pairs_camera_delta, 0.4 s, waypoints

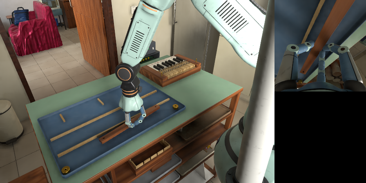R -19 132 823, 5 84 54, 61 41 -68, 19, tips 0 -26 147, 10 10 142, -6 10 143. Base. Camera 1415, -5 -84 -55

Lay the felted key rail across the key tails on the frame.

position x=+18 y=-82 z=-9 rotation rx=+0.4 ry=+4.2 rz=+2.9 grip=-15 thumb thumb_x=+0 thumb_y=+18 thumb_z=-8 index index_x=+0 index_y=-10 index_z=-2 middle middle_x=+1 middle_y=-16 middle_z=-4 | base forward=+0 left=+0 turn_left=+0.0
